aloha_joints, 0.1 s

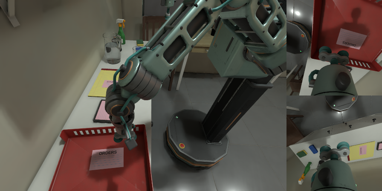R joints 154 33 57 119 72 -48 -12, 408 -213 345, 0 0 -100, 0 100 0, 40. L joints 126 10 -27 84 -21 -41 -92, 578 458 121, 0 0 -100, 99 15 0, 40. Torso joints 647. Camera 515 681 545, 2 -72 -69, -100 -5 3
[2.205, 0.181, -0.472, 1.474, -0.364, -0.712, -1.602, 1.00, 2.687, 0.585, 0.994, 2.083, 1.251, -0.831, -0.210, 1.00, 0.647]

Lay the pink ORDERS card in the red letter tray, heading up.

[2.288, 0.146, -0.497, 1.576, -0.367, -0.711, -1.617, 1.00, 2.687, 0.583, 0.993, 2.081, 1.251, -0.832, -0.211, 1.00, 0.646]
